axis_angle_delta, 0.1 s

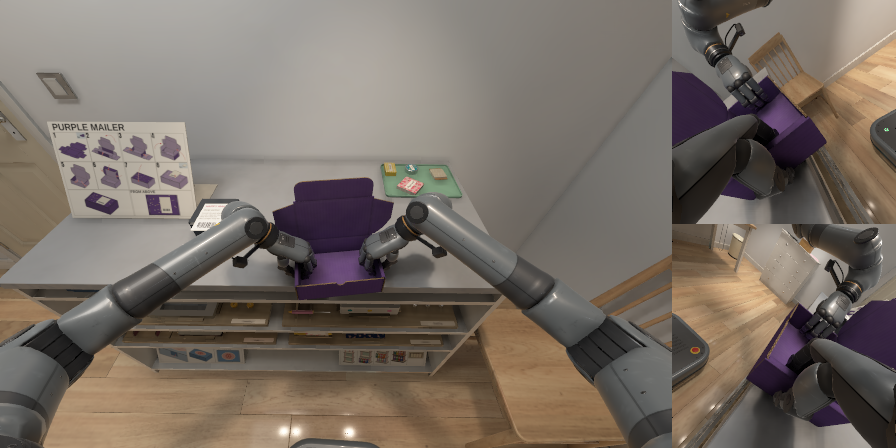R 532 -84 878, 1 -1 -100, -14 99 -1, 5, tips 17 37 123, 24 57 124, 6 59 123, -14 60 120. L 514 128 867, -1 0 -100, -12 99 0, 7, tips 17 -37 121, 25 -60 123, 6 -61 123, -14 -61 121. Base. Camera 130 5 1450, 70 4 -71, 5 -100 0

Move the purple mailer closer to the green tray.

right position: 0.0 0.0 -0.4; rotation: -0.21 0.92 -0.32 0.2; gripper: 0.0; thumb: 0.1 1.3 -0.4; index: -0.1 -0.8 -0.3; middle: 0.0 -0.4 -0.2; ring: 0.0 -0.1 -0.1
left position: 0.1 -0.1 -0.1; rotation: 0.78 0.33 -0.54 0.1; gripper: 0.0; thumb: 0.2 -1.2 -0.4; index: 0.0 0.6 -0.1; middle: 0.0 0.3 0.0; ring: 0.0 0.3 0.0
base: 0.0 0.0 0.0
